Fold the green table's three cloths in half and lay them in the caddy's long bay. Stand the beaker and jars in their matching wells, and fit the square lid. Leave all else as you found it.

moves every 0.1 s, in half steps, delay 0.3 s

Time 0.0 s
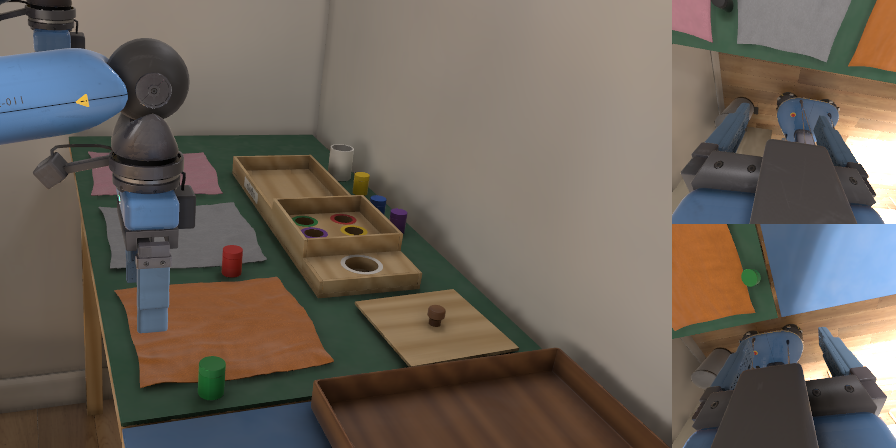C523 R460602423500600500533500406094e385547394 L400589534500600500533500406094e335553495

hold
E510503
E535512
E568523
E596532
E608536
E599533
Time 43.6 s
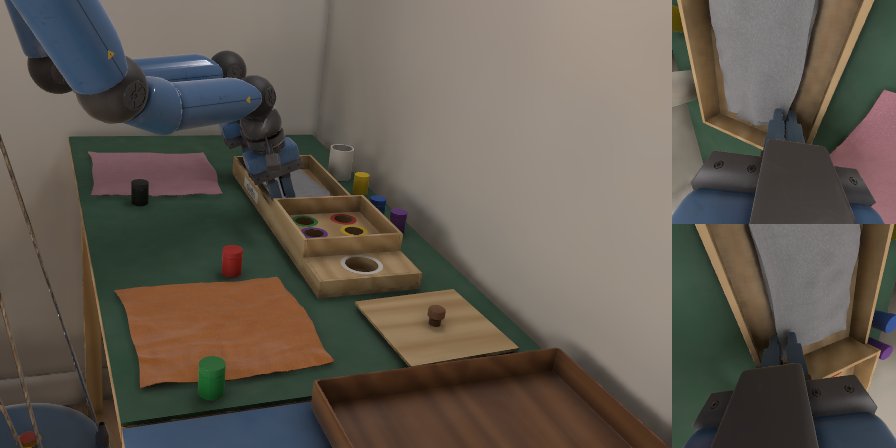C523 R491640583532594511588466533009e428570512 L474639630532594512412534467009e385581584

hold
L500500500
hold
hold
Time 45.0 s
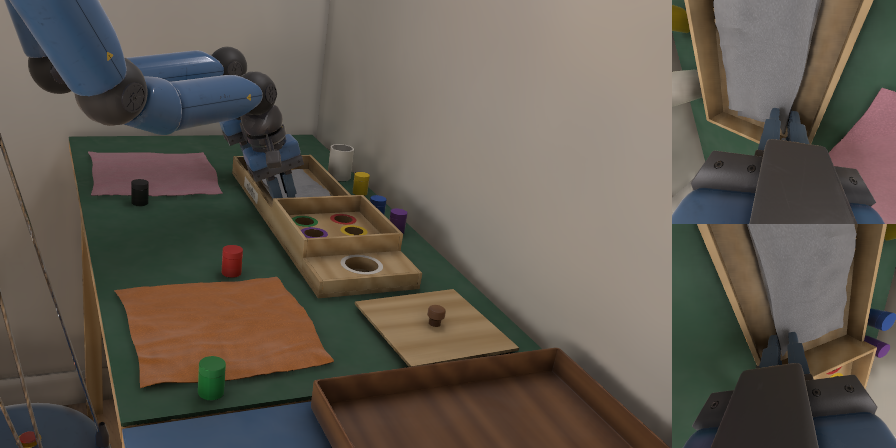C523 R491636583531595512589467533015e428570511 L474636630531594512412533467015e385581584

R495472497498500504500 L495474497498500504500
L498488499
hold
hold
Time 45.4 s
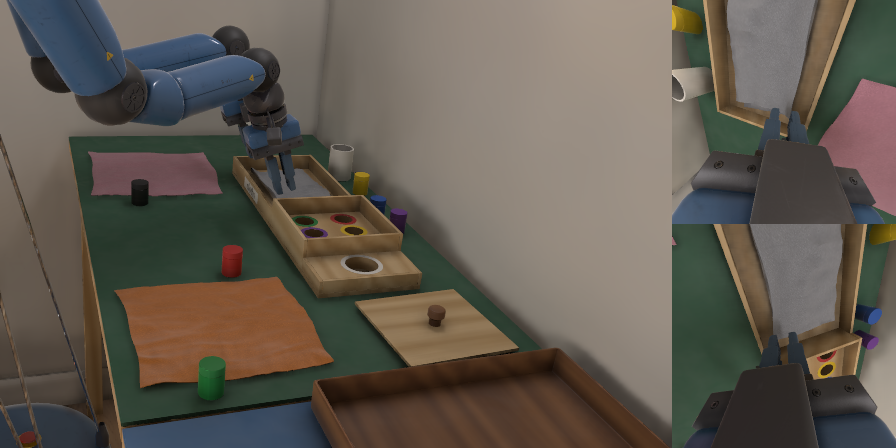C523 R489627582526596510590472534015e428570511 L472627629527596510410529466015e387581585

hold
R495492479498498504503 L494492481499500502503
R489486459497498505507 L488486461497500505507
R487484446499500506500 L485482445497500505500
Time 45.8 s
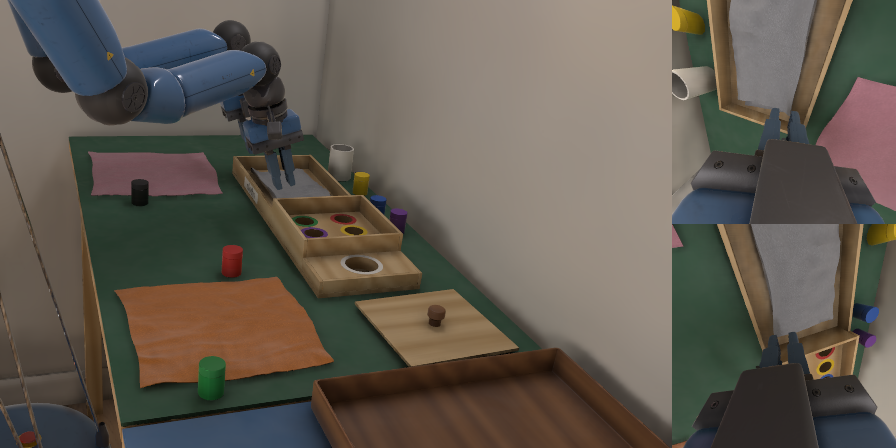C523 R489626582526596510590472534015e428570511 L472626629526596510410528466015e387581585

R486480439499500506504 L483480436497500505510
R485480432496498507500 L481480430498498508500
R482482428496498507504 L482482428498498508504
R486488426496500507500 L483486427496500507500
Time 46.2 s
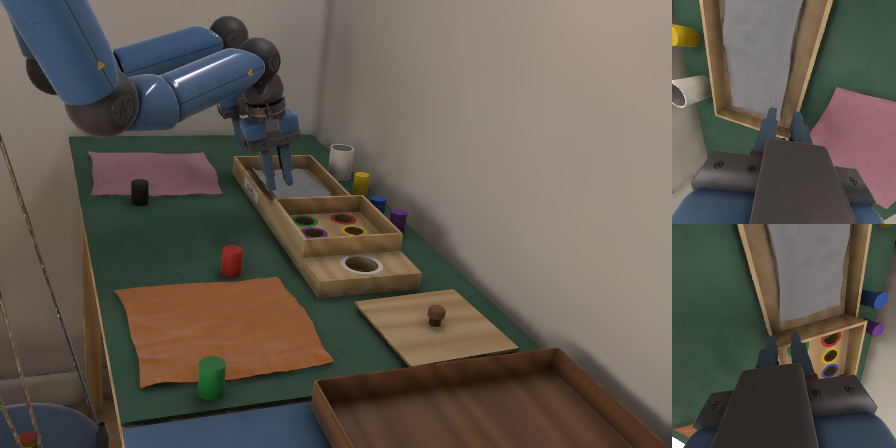C523 R487623573522597509591476535026e426573506 L469623620523597509409525466026e385581582

R486492426496500507504 L484492425496500507504
R488496422497500505500 L488496422496500507500
R491500419497500505504 L489498419496500507504
R490500417497500505500 L488500416497500505500
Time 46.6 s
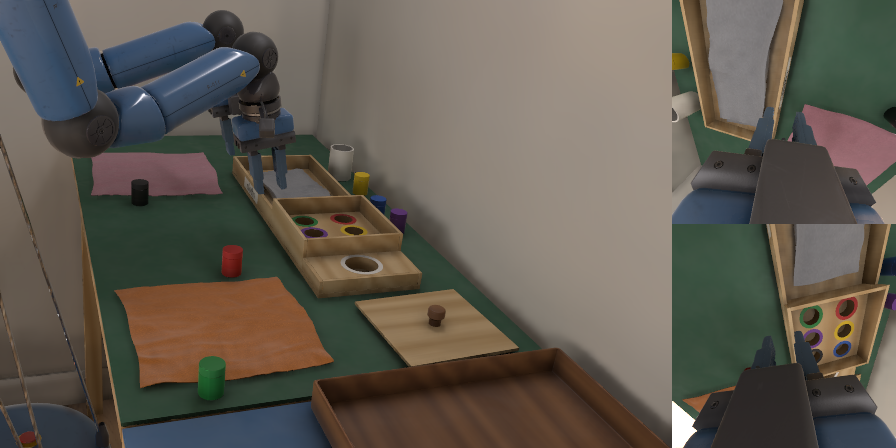C523 R483619555516598507592483536034e421579493 L465619602517598507408519464034e380583577

R490500412497500505504 L490502412497500505504
R492502409497500505500 L492502409496500504500
R493502407497500505504 L491502406496500504504
R494502405497500505500 L492502404497500505500
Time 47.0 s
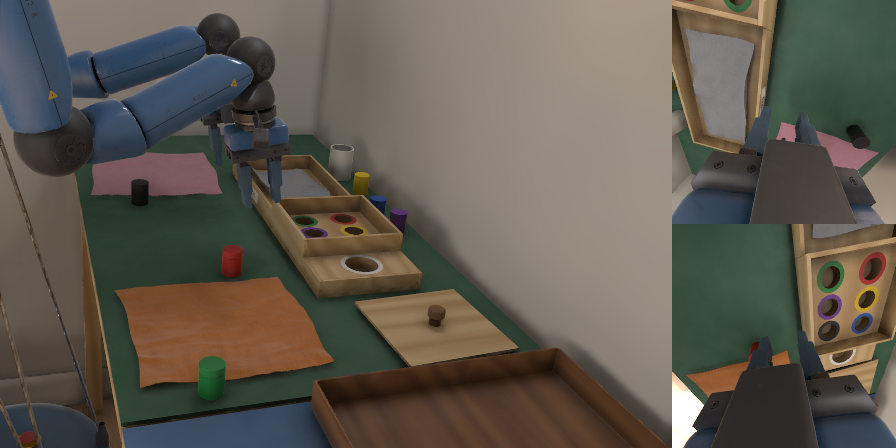C523 R481619536512599505592487536042e415582483 L463619583513599506408514464042e378583574

R495504403496500504503 L495502403497500505503
R496504402496500504500 L497502403497500505500
R496504402497500505500 L497502403497500505503
R497504407497500505500 L498502405496500504500
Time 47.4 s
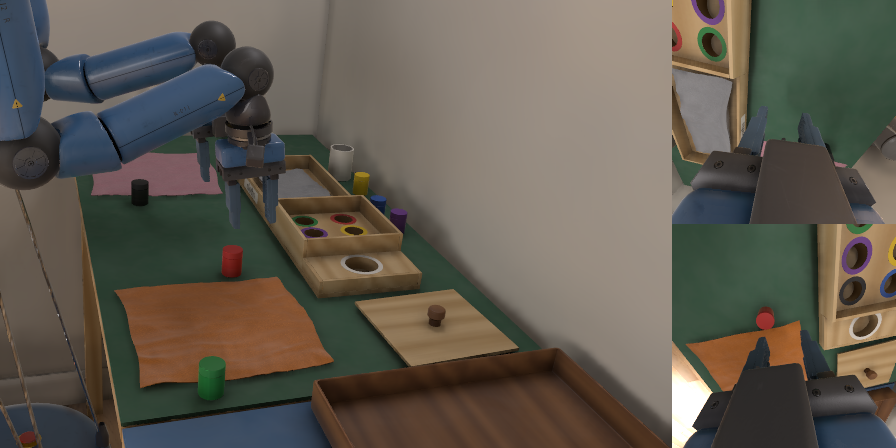C523 R479620515508600504593491537049e408584475 L461620562509600504407510463049e380583571

R500504411496500504503 L498504410496500504500
R501504413 L501504413
R502504416498500504500 L504504417498502504500
R505506415498500504500 L504506417497502505500
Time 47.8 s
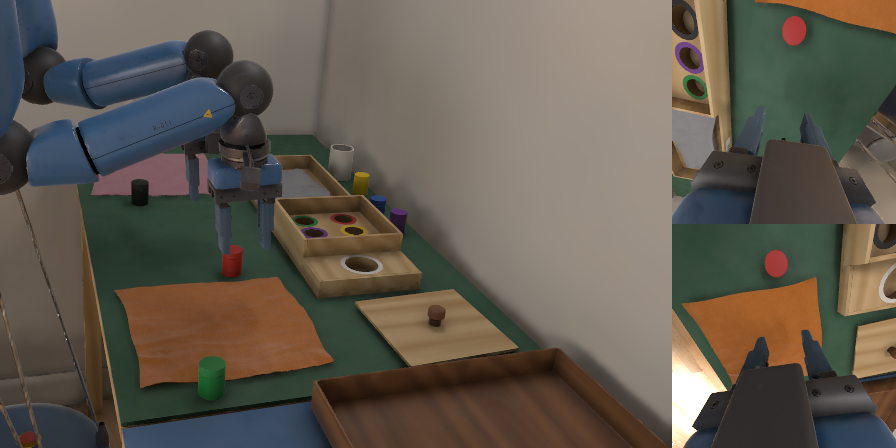C523 R479621494504600502593495537052e402584472 L460621541505600502407506463052e385582566

R507510414496500503500 L505510415
R506516416496500504500 L506514416496500503500
R506520420 L505518422
R507522436 L506520438498500504500
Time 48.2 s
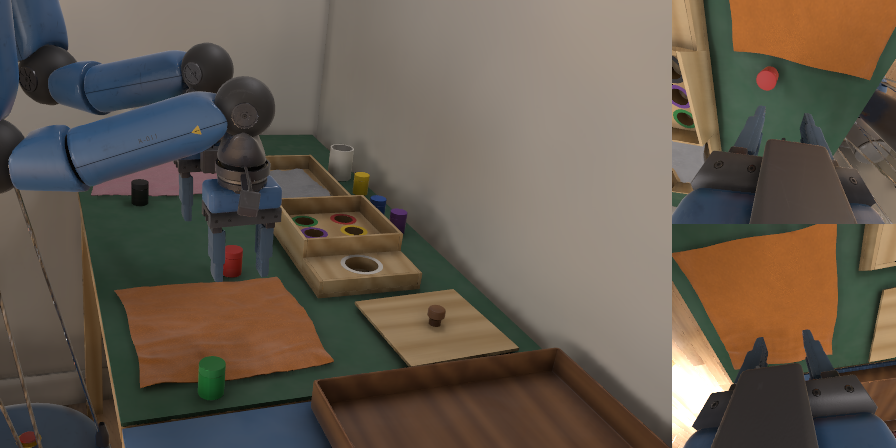C523 R479622475502600501593498537052e401584471 L461622522502600502407503464052e391579559

R505524453499500502500 L505524453
R505528471 L504528470
R504532487 L503534486
R502536492 L502538492
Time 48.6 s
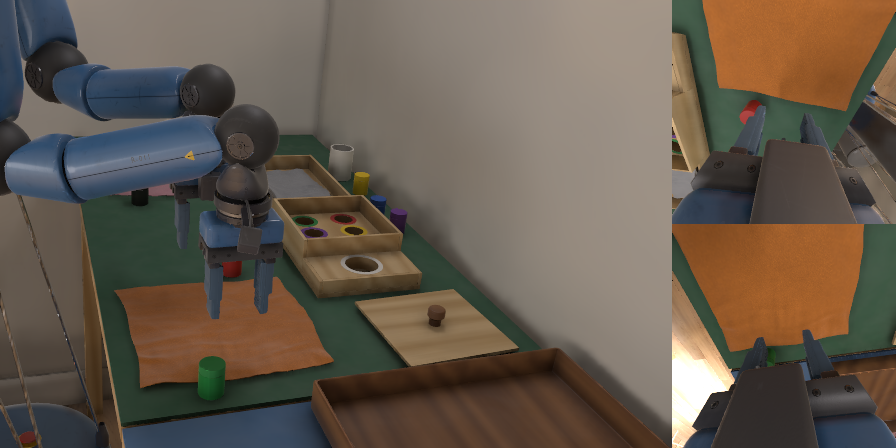C523 R481627461500600501593500537052e403584471 L462627508500600501407500464052e397576552

R501540494 L501540494
R500538496 L502536496
R499532497 L501530498
R501524498 L500524500
